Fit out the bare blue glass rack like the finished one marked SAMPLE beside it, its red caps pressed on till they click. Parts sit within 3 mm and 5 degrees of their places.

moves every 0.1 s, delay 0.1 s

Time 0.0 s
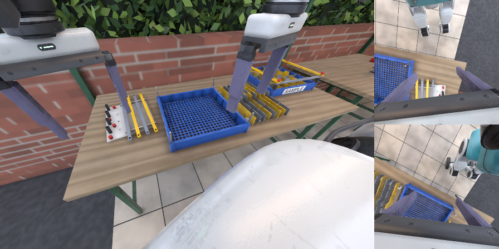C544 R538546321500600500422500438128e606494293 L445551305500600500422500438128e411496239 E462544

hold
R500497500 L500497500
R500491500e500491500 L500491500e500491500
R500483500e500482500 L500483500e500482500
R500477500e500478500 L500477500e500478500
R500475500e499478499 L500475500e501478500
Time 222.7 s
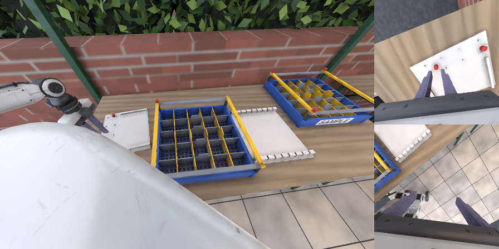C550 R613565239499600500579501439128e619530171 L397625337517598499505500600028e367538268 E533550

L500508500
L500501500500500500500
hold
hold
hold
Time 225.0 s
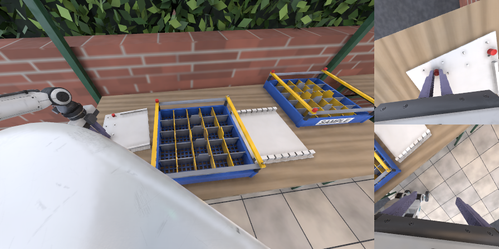C550 R613565238499600500579500439128e619529170 L397631337517599499504500600017e367538270 E533550

L508455500e499499492
L524453501
L541458502
L553467502
L560475503
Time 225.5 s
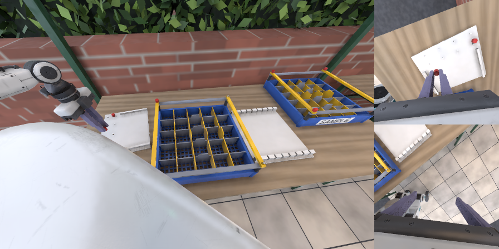C550 R613565239499600500579500439128e619529171 L407608337517599499504500600017e367536269 E533550

L562480503e509500538
L563483503e512503542
L563486504
L563489504
L564492502
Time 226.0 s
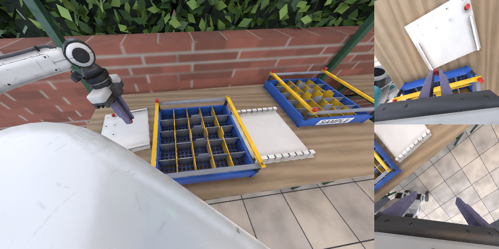C550 R613565239499600500579500439128e619529171 L441597339516599499505500600017e373535291 E533550

L565493499
L564495495
L563496490
L562496484e544493538
L561497478e549492535
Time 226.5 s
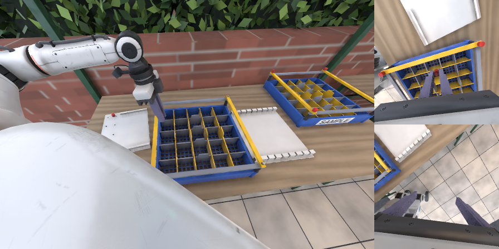C550 R613565238499600500579500439128e619529171 L476594337516599499505500600017e393532317 E533550

Re500502501 L558497472e549492530
L556498468
L554497465
L553497463
L554498465
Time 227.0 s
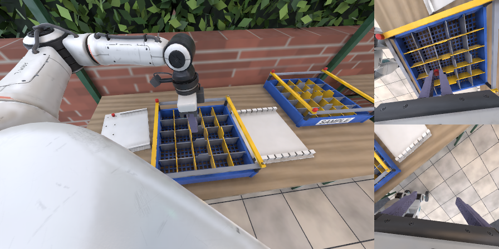C550 R613565239499600500579500439128e619530171 L508592321516599499505500600017e423528334 E533550

L556498469e565493505
L558498472e565493499
L559499474e564496493
L560499476e563499487
L559500478e559499482
